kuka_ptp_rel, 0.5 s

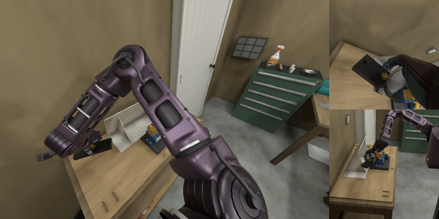R joints 118 17 -131 111 71 -71 127, 506 -63 254, 0 -1 -100, 87 -49 1, 44, tips 13 12 105, 20 68 105, 6 68 105, -9 36 47, -18 35 43. Torso joints 786. Base. Head -49 39. Camera 108 -64 678, 50 -59 -63, -76 -65 0

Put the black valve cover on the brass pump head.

PTP_REL {A1 -0.07, A2 -0.04, A3 0.00, A4 -0.18, A5 0.03, A6 0.05, A7 -0.12}
GRIP(29.3)
SET_base({forward -11.0, left -117.1, turn_left 3.16})
